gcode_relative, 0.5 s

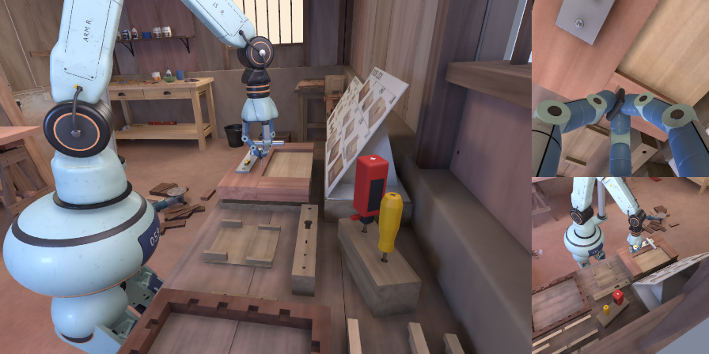R 370 100 147, 1 -1 -100, 97 -25 1, 2, tips 0 -13 147, 6 4 146, -6 4 146. Base. Camera 333 -657 417, 5 91 -42, 100 -8 -6

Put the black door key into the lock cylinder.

G91 G1 X-18.1 Y78.7 Z1.7 A0.0 B0.0 C0.0 S0.0
M100 (index) 1.1 -1.2 0.0
M100 (middle) -1.1 -0.3 0.0
